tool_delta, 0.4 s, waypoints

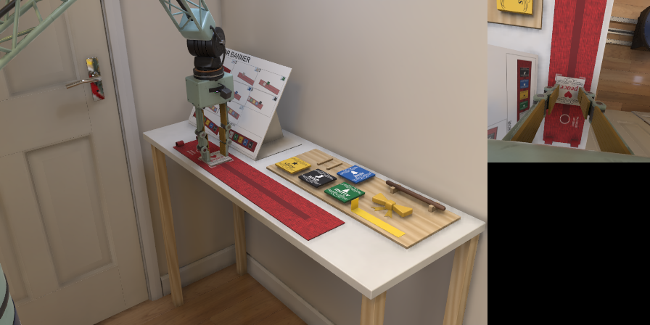R -119 665 1437, 0 100 0, -83 0 -56, 52. Base. Camera 699, -2 44 90, 100 4 0

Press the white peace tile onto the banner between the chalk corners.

R508499481500500500499 B500500500
